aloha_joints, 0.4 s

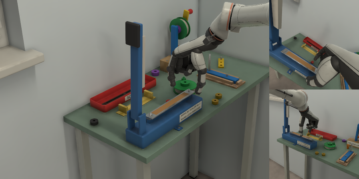R joints 48 -5 114 19 55 -65, 477 -287 122, 2 11 -99, 97 -24 -1, 52, tips 22 17 177, 22 119 178, 9 62 105, -14 57 94, -30 55 84. Torso joints 271. Camera 23 1018 831, 40 -79 -46, -90 -43 -4
[0.833, -0.081, 1.986, 0.339, 0.957, -1.130, 0.38, 0.022, 0.017, 0.177, 0.022, 0.119, 0.178, 0.009, 0.062, 0.105, -0.014, 0.057, 0.094, -0.030, 0.055, 0.084, 0.271]

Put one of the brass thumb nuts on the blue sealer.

[0.991, 0.041, 1.870, 0.368, 1.163, -1.361, 0.29, 0.022, 0.022, 0.177, 0.022, 0.110, 0.179, 0.008, 0.061, 0.106, -0.014, 0.057, 0.093, -0.030, 0.055, 0.084, 0.271]
